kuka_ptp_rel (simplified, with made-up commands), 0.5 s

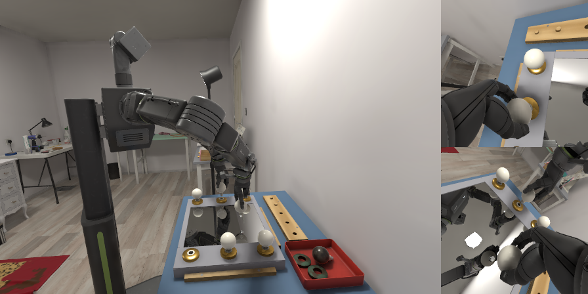R joints 75 78 -110 110 85 -40 -37, 384 -338 116, -6 -27 -96, 40 87 -27, 43, tips 13 11 105, 20 67 105, 5 66 105, -8 35 48, -18 35 43. L joints 70 -3 -103 77 63 -79 113, 420 -120 107, -41 -20 -89, -80 -39 46, 43, tips 13 -10 104, 20 -66 105, 4 -65 105, -8 -36 47, -18 -35 43. Torso joints 824. Base. Camera -45 -953 506, 48 85 -20, 87 -50 -4

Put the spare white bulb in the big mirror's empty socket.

R: PTP_REL {A1 -1.97, A2 8.76, A3 1.09, A4 10.94, A5 2.41, A6 -16.62, A7 -48.29}
R: GRIP(28.0)
L: PTP_REL {A1 -0.65, A2 -1.58, A3 0.72, A4 -3.12, A5 1.27, A6 -1.35, A7 -2.10}
L: GRIP(27.8)
L: SET_thumb({thumb_x -1.4, thumb_y 0.1, thumb_z 0.0})
